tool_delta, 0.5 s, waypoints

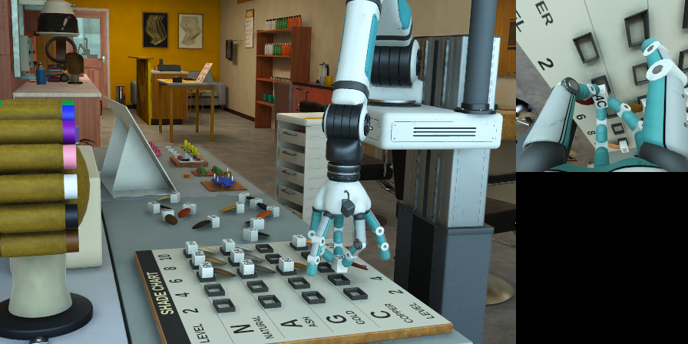R 160 368 1141, 0 100 0, -56 -1 83, 23, tips 0 -20 145, 89 -29 145, 9 14 144, -14 18 146, -89 -29 145. Base. Camera 433, 0 18 98, 100 -2 0

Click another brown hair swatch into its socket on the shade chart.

R501499505501500499485t498517490i500500500m495491494r512480487l501500501
